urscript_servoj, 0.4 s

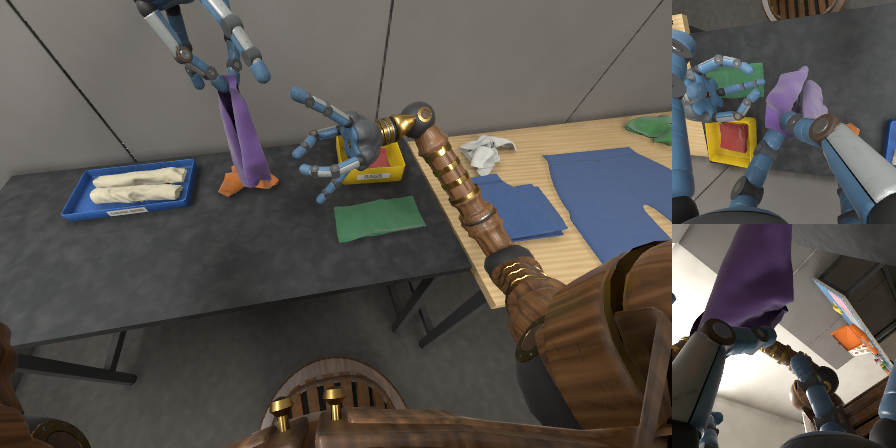R joints 52 44 -62 113 120 -75 -141, 559 -20 268, -22 97 -10, -98 -22 0, 30, tips 0 -25 179, 146 0 157, 0 24 179, -146 0 158. L joints 35 103 -63 90 -55 111 -161, 602 97 430, -26 -22 -94, -65 76 0, 0, tips 0 8 180, 118 0 176, -1 -11 180, -118 0 176. Torso joints 263. Base. Head -10 54. Camera 109 -13 648, 58 -10 -81, -17 -99 0
servoj([0.9043, 0.7716, -1.0876, 1.9714, 2.1009, -1.3085, -2.4666]) # right
rq_move(216) # right
set_thumb([0.000, -0.025, 0.179]) # right
set_index([0.146, 0.000, 0.157]) # right
set_middle([0.000, 0.024, 0.179]) # right
set_ring([-0.146, 0.000, 0.158]) # right
servoj([0.6148, 1.7921, -1.1026, 1.5659, -0.9637, 1.9306, -2.8041]) # left
rq_move(255) # left
set_thumb([0.000, 0.008, 0.180]) # left
set_index([0.118, 0.000, 0.176]) # left
set_middle([-0.001, -0.011, 0.180]) # left
set_ring([-0.118, 0.000, 0.176]) # left
set_torso([0.263])
set_base([0.000, 0.000, 0.0000])
set_head([-0.1725, 0.9423])

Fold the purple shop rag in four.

servoj([0.8984, 0.7742, -1.1017, 1.9831, 2.0925, -1.2856, -2.4606]) # right
rq_move(225) # right
set_thumb([0.000, -0.023, 0.178]) # right
set_middle([0.000, 0.021, 0.178]) # right
set_thumb([0.000, -0.002, 0.175]) # left
set_index([0.119, 0.000, 0.176]) # left
set_middle([0.000, 0.002, 0.173]) # left
set_base([0.000, 0.000, 0.0004])
